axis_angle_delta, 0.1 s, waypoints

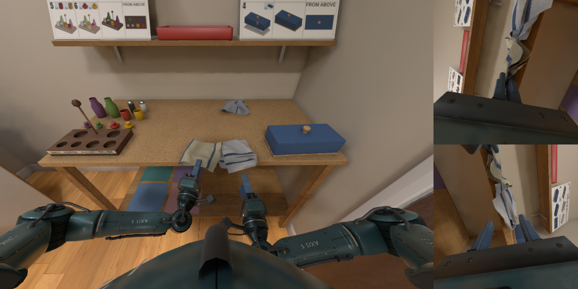R 402 -93 43, 100 9 0, 0 0 100, 54. L 490 69 45, 97 -19 16, 16 -3 -99, 4. Base. Head 0 41. Camera 113 0 476, 75 0 -66, 0 -100 0

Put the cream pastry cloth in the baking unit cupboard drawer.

right position: 0.0 0.0 0.0; rotation: -0.02 0.00 -1.00 0.6
left position: 0.0 0.0 0.1; rotation: -0.52 -0.85 0.08 0.5; gripper: 0.2
base: 0.0 0.1 0.0
head: 0.1 0.0
